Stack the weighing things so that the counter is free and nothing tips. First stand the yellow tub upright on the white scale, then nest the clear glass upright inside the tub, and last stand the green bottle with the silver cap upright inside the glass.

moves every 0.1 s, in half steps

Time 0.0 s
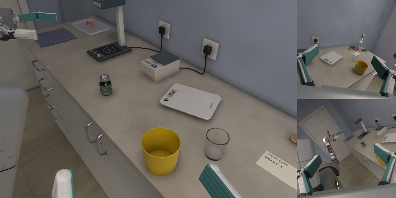C538 R501548289463507593587538532144e575611228 L426559424600507499499497400144e348634397

hold
L514512499500502503500
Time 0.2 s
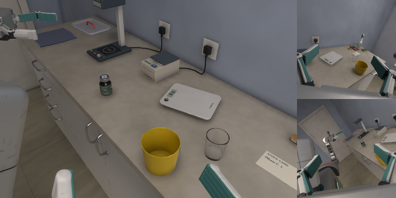C538 R501548289463507593587538532144e575611228 L426559424600507499499497400144e348634397

L535530496502502509500
L563554493503506513500
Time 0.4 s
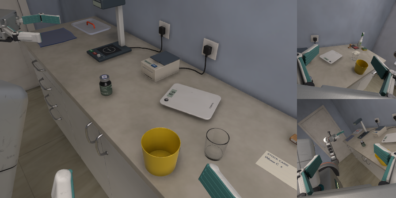C538 R501548289463507593587538532144e575611228 L429562423599510498498498400144e348634397

L584570490504506518500
L597582485503508520500
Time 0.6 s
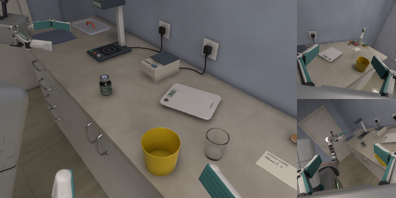C538 R501548289463507593587538532144e575611228 L437569422599515496496498400144e349635397

L599584481504508522500
L600586475504508522500
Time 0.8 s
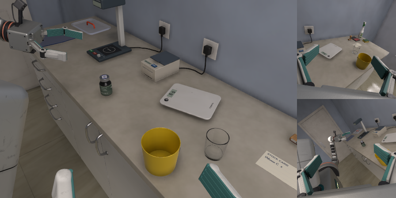C538 R501548289463507593587538532144e575611228 L444574421598520494494499400144e349635397

L597586467503508523500
L595586459503508523500
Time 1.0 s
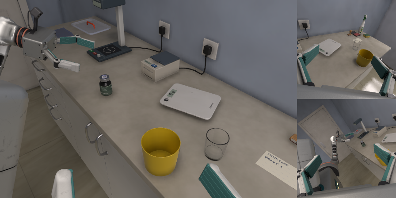C538 R501548289463507593587538532144e575611228 L455584418595529491491500400144e349633398

L591584451504510522500
L588582441504510522500
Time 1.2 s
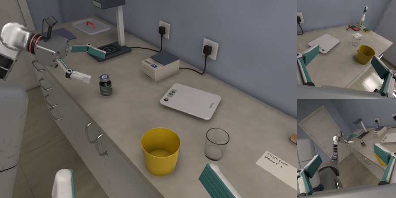C538 R501548289463507593587538531144e575611228 L463591414593536489488500401144e349631399

L585578433504508522500e505454519
L577572427504508522500
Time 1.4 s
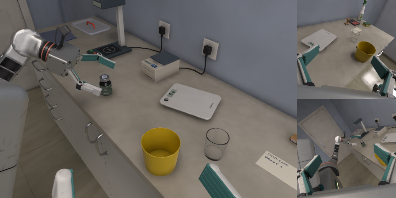C538 R501548289463507593587538531144e575611228 L470598408590542487486500401144e349627400

L568566424503508520500
L559562423505508519500e520446525
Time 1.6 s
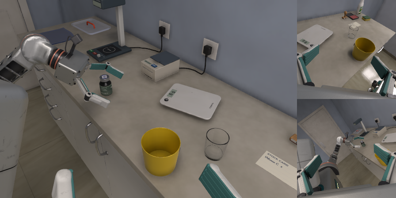C538 R501548289463507593587538532144e575611228 L475603403587547486484501401144e349621402

L553558418504506518500e548484529
L552554414504506518500e574516533
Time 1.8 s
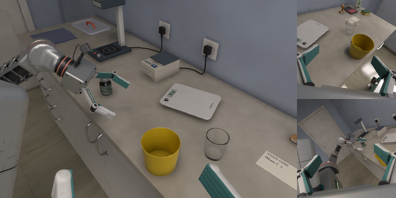C538 R501548289463507593587538531144e575611228 L481610394583553484481501402144e352618405

L548552406502508519500e596528534
L545550401503508520500
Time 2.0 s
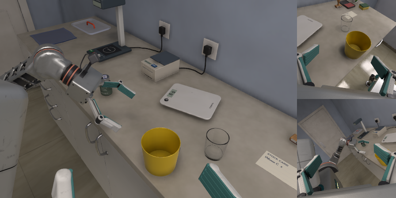C538 R501548289463507593587538532144e575611228 L485614386580558483479500402144e360620408

L536542410504508518500
L527532431503506513500
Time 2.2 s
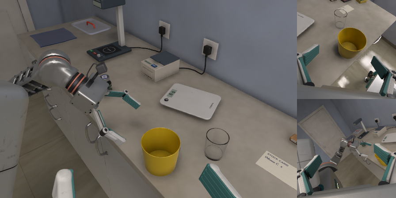C538 R501548289463507593587538531144e575611228 L488617379577561482477500403144e369622410

L514518459502504509500
L505508481
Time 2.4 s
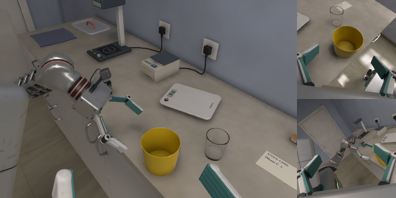C538 R501548289463507593587538532144e575611228 L490619375575564482476500403144e374623412

hold
hold
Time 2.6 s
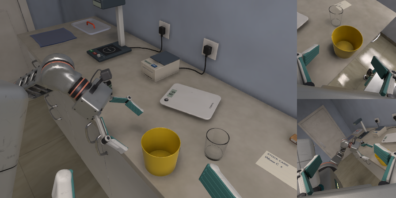C538 R501548289463507593587538532144e575611228 L490620374574565481476500403144e375623412

hold
L520516497
L539534492
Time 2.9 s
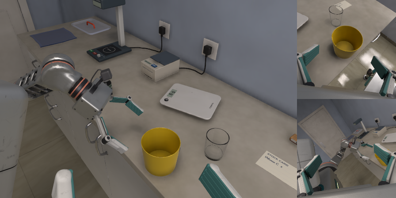C538 R501548289463507593587538532144e575611228 L490620374574564482476500403144e376623412

L560550486
L569558484
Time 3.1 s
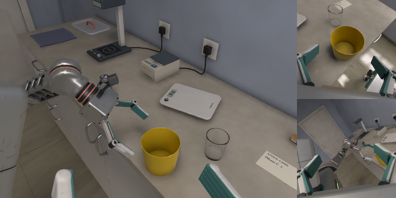C538 R501548289463507593587538532144e575611228 L495624373574565481475500403144e380626412

L574560480
L572560482
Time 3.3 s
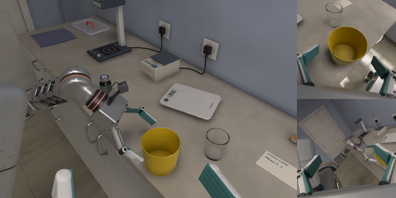C538 R501548289463507593587538532144e575611228 L500628372574565481475500403144e386630412

L562552485
L547540489
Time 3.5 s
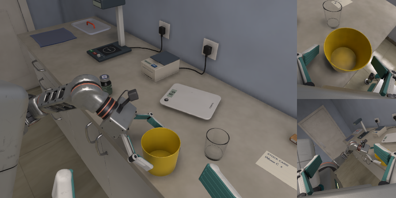C538 R501548289463507593587538531144e575611228 L508635370574565481475500403144e391633411

L528524493
hold
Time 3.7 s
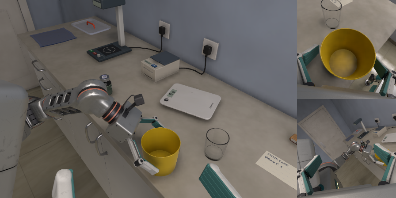C538 R501548289463507593587538532144e575611228 L511637369574565481475500403144e394635410

hold
hold
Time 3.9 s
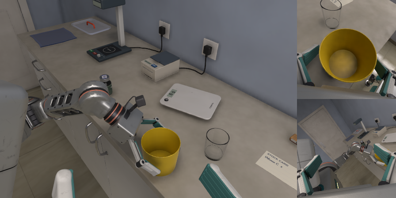C538 R501548289463507593587538532144e575611228 L511638369574565481476500403144e394635410

L500500500500500500463
hold
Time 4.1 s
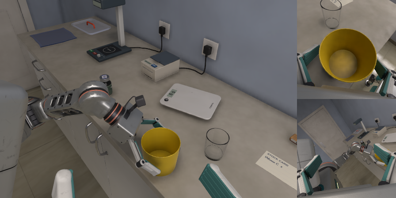C538 R501548289463507593587538532144e575611228 L511638369574565481476500403135e394635410

hold
hold
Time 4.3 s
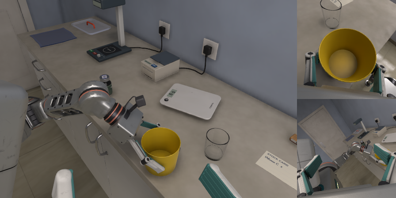C538 R501548289463507593587538532144e575611228 L511638369574565481476500403109e394635410

L500494500
L503472508500494500500
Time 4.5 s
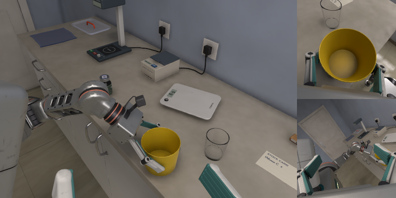C538 R501548289463507593587538532144e575611228 L511637369574565481476500403109e394635410

L509446518500488500496
L521430542500482500500
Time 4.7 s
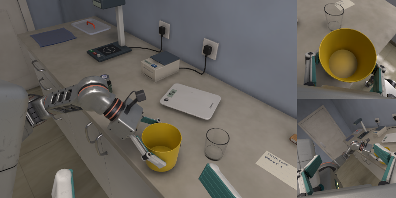C538 R501548289463507593587538532144e575611228 L512632371575565484480500402109e396633411

L535430567500480500500
L547452593500478500500
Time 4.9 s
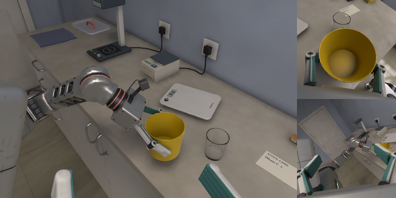C538 R501548289463507593587538532144e575611228 L514627375575565488484500401109e399629412

L554478608500476500500
L557496615502476499500
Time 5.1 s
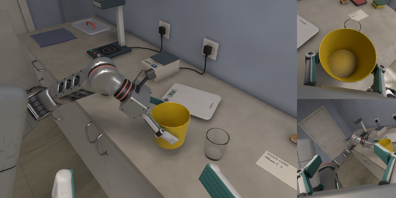C538 R501548289463507593587538532144e575611228 L520624387576565494493499400109e402627413

L559504617502476499500
L559504617502474499500
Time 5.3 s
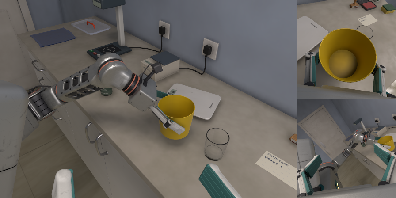C538 R501548289463507593587538532144e575611228 L526625397576565499499499400109e404626413

L559504617502474499500
L559506617502474499500e545498493
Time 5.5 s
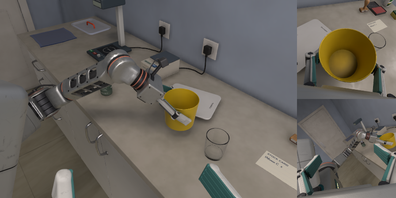C538 R501548289463507593587538531144e575611228 L531625407576565505507499400109e408625413

L560504618502476499500
L560506618502476499500
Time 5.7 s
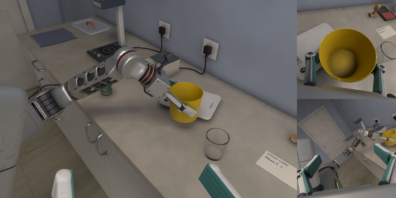C538 R501548289463507593587538531144e575611228 L535626415575565509512499401109e412625412

L560504618502474499500
L557506615502474499500
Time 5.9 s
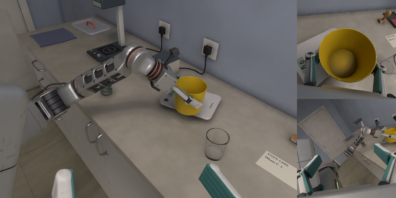C538 R501548289463507593587538531144e575611228 L541626428574565516521499402109e417623411

L555504609502476499500
L545504589502480499500
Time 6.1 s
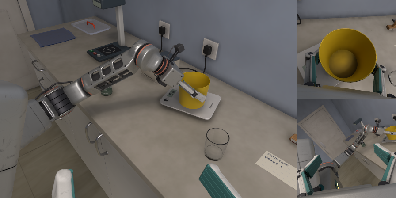C538 R501548289463507593587538531144e575611228 L546626437573565521528499404109e422621410

L535502567503486498500
L520502538
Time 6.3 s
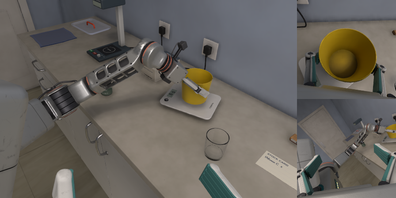C538 R501548289463507593587538531144e575611228 L549627443573565524532499405109e426620409

L508500517502496499500
hold
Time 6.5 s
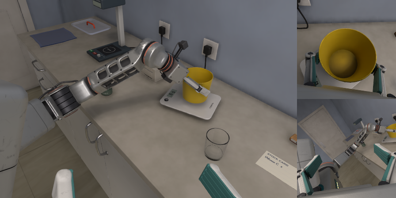C538 R501548289463507593587538532144e575611228 L549627444573564525532500405109e427620408

L500500500
hold
L500504500
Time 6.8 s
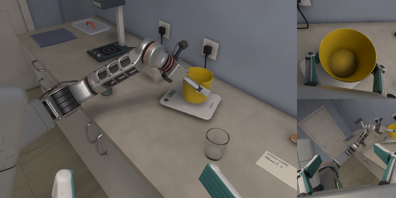C538 R501548289463507593587538532144e575611228 L549627444573564525533500406109e427620408

L500514500
L500526500
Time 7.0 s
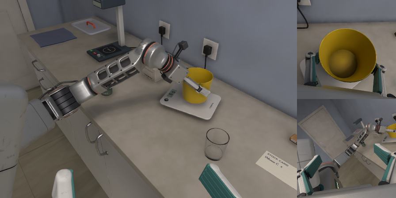C538 R501548289463507593587538532144e575611228 L549627444573564525533500405109e427620408

L500534500
L500532500
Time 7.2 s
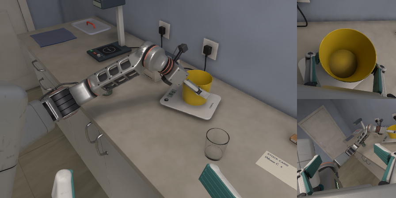C538 R501548289463507593587538532144e575611228 L549630444572564525533500406109e427622408

L500522500
hold
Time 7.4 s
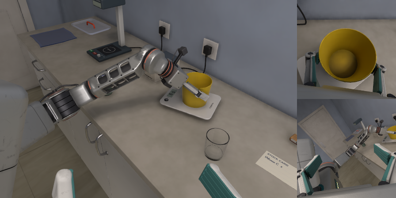C538 R501548289463507593587538532144e575611228 L549632444573564525533500406109e426623408

hold
hold
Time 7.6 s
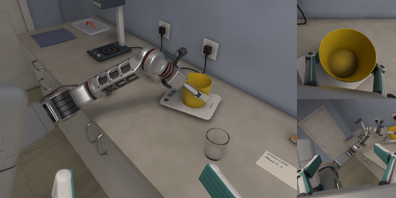C538 R501548289463507593587538532144e575611228 L549633444573564525533500406109e426623408

L500500500500500500535
hold
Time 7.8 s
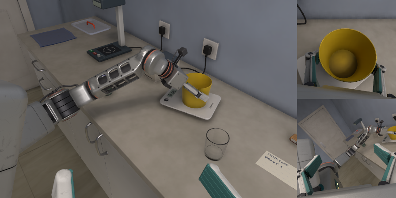C538 R501548289463507593587538532144e575611228 L549633444572564525533500406109e426623408

hold
hold
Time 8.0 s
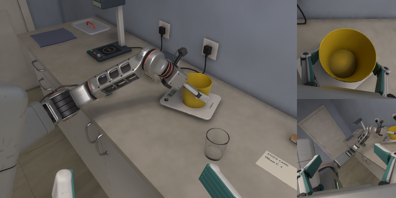C538 R501548289463507593587538532144e575611228 L549633444572564525533500406134e426623408

hold
hold
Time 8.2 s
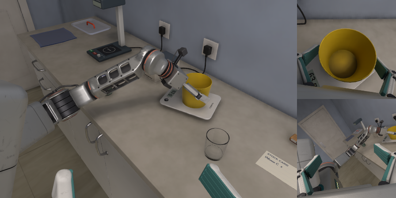C538 R501548289463507593587538532144e575611228 L549633444573564525533500406144e426623408

L493486498
L479462493
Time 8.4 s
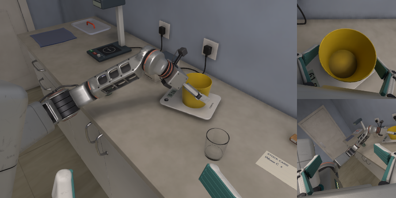C538 R501548289463507593587538532144e575611228 L549633444573564525533500406144e426623408

L462432487
L448406480e469462519
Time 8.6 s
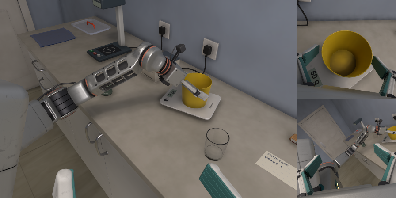C538 R501548289463507593587538532144e575611228 L546628443573564525533500406144e424621409

L449406458500502503500
L464420429500506503500
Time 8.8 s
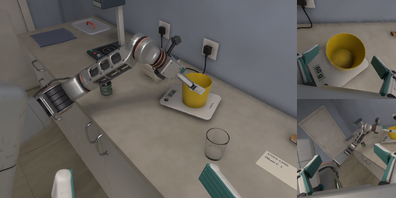C538 R501548289463507593587538532144e575611228 L541619441573564525533500406144e421618411

L484452398498512504500
L502478379498518504500
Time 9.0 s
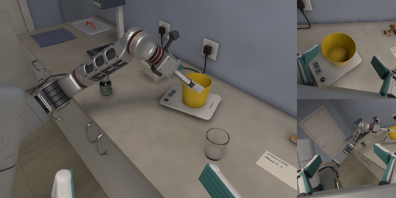C538 R501548289463507593587538532144e575611228 L539613432573565523530500405144e420615412

L514498369499522506500
L521504364499524506500
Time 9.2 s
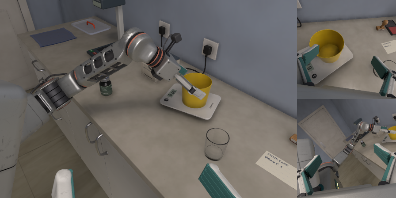C538 R501548289463507593587538532144e575611228 L540613421573566518524500403144e421615412

L521506364498524507500
L521506364498526507500
